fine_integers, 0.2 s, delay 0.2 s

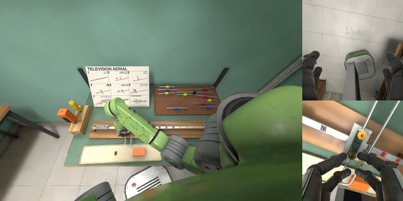R 389 -5 80, -6 -1 -100, 1 -100 1, 19, tips 18 -18 147, 18 17 146, -18 12 145, -18 -11 144. L 19 541 134, 0 0 -100, 96 -28 0, 126, tips 18 74 147, 18 -74 147, -18 -74 147, -18 74 147. Base. Head -25 55. Camera 96 -29 773, 52 -24 -82, -42 -91 0
38896,-452,8006,31330,182,-1002,1936,1795,-1837,14675,1842,1699,14605,-1842,1182,14456,-1842,-1119,14403,1915,54124,13416,-25125,-18818,-19,12610,1842,7400,14657,1842,-7407,14654,-1842,-7407,14654,-1842,7408,14654,0,0,0,-4359,9611

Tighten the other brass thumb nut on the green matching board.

38941,-824,7997,31042,3620,-982,2055,1793,-1806,14672,1842,1730,14606,-1842,1734,14628,-1842,-1767,14628,1926,54124,13419,-25120,-18814,-28,12610,1842,7401,14657,1842,-7408,14653,-1842,-7408,14653,-1842,7408,14653,6,-1,0,-4357,9610
